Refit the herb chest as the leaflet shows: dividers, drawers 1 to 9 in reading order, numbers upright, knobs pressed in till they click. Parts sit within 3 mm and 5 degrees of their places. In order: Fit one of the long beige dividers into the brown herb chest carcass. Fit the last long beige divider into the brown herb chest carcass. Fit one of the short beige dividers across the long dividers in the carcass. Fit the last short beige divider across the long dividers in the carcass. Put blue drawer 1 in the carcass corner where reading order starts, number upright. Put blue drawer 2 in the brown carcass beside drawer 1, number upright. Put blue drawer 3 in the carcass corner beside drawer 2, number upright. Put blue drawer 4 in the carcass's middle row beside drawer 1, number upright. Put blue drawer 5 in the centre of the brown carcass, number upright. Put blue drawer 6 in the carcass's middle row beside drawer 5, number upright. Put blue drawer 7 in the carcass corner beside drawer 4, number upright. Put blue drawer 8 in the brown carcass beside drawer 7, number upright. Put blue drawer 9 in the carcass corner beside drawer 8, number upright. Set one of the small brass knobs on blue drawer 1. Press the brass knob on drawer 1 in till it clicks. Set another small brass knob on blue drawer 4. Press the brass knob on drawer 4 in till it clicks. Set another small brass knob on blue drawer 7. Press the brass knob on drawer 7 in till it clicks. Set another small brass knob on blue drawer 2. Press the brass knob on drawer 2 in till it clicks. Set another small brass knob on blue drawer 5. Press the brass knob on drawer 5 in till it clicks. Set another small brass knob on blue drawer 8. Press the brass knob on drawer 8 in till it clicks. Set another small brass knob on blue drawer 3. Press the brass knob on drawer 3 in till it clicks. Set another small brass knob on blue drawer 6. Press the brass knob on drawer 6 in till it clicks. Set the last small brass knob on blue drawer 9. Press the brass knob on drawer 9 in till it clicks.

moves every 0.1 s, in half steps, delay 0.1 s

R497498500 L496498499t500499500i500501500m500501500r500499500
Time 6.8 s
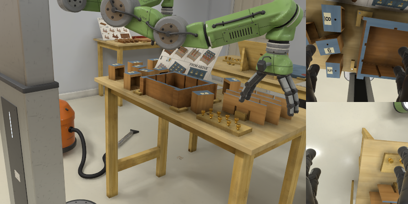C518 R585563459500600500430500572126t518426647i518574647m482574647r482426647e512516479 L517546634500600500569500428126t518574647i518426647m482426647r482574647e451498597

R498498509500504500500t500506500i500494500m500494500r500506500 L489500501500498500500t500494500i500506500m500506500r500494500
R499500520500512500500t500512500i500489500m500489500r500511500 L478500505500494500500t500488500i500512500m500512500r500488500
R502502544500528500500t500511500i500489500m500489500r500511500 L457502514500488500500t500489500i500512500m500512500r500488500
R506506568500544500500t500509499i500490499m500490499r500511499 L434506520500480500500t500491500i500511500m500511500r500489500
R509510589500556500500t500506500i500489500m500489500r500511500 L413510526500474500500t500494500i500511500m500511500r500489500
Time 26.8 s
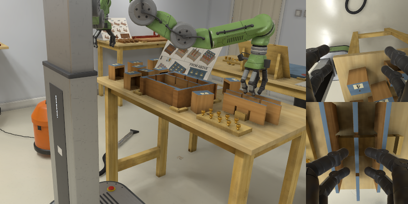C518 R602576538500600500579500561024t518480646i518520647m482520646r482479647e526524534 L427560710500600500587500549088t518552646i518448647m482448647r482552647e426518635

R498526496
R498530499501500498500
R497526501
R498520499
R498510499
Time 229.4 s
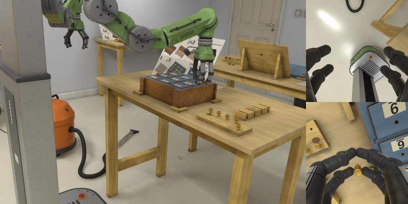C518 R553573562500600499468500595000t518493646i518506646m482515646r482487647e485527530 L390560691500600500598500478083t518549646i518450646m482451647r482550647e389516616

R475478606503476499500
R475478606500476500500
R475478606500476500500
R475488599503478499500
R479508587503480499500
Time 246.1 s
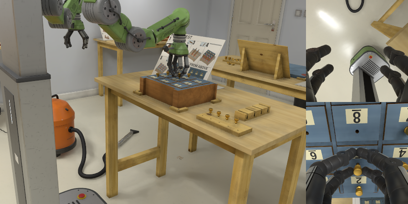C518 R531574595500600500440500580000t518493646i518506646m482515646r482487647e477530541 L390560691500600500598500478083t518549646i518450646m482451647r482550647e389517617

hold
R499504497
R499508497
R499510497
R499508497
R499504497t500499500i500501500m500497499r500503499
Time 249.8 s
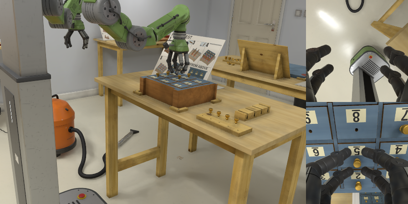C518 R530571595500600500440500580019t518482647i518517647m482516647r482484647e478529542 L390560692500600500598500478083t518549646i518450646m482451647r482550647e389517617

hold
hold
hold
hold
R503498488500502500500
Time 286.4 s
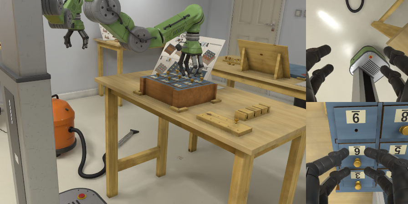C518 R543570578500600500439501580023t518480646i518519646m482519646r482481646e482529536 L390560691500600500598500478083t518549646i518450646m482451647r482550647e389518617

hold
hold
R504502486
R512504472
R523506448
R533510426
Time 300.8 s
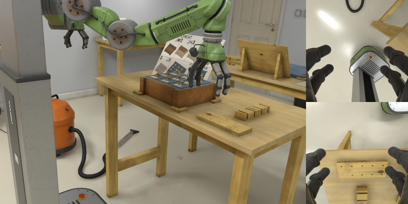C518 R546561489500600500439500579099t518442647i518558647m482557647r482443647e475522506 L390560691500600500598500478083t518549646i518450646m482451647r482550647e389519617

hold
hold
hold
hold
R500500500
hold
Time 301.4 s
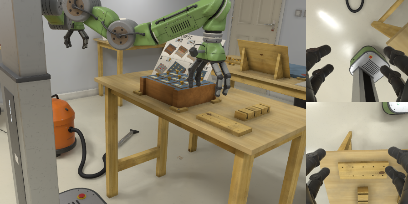C518 R545561488500600500439500579099t518442647i518558647m482557647r482443647e474522506 L390560691500600500598500478083t518549646i518450646m482451647r482550647e389519617

hold
hold
hold
hold
hold
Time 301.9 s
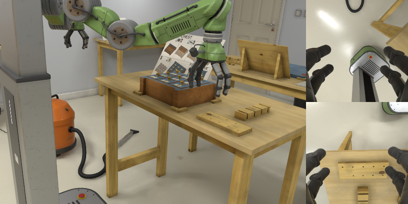C518 R546561488500600500439500579099t518442647i518558647m482557647r482443647e475522506 L390560691500600500598500478083t518549646i518450646m482451647r482550647e389519617

hold
hold
hold
hold
hold
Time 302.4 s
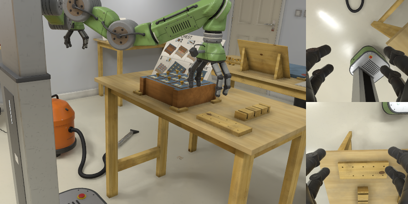C518 R546561488500600500439500579099t518442647i518558647m482557647r482443647e475522506 L390560691500600500598500478083t518549646i518450646m482451647r482550647e389519617

done
